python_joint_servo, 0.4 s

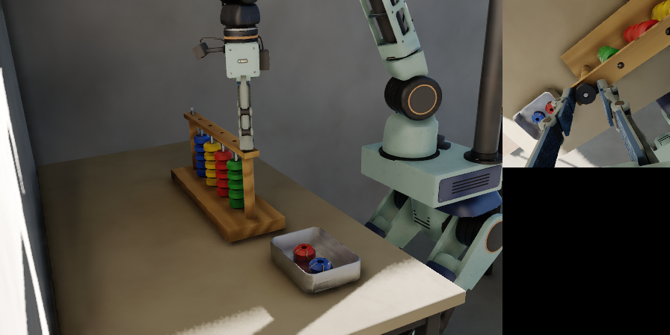R joints 16 18 30 90 -9 74 -142, 508 59 210, 0 0 -100, -39 -92 0, 36. Torso joints 243. Base. Camera 892 929 484, -39 -86 -34, -90 43 -5
arm.servo_j([0.283, 0.321, 0.518, 1.563, -0.163, 1.296, -2.486])
arm.gripper.move(0.036)
torso.move(0.243)
base.move(0.000, 0.000, 0.000)

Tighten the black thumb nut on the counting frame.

arm.servo_j([0.283, 0.320, 0.518, 1.564, -0.163, 1.296, -2.486])
arm.gripper.move(0.020)
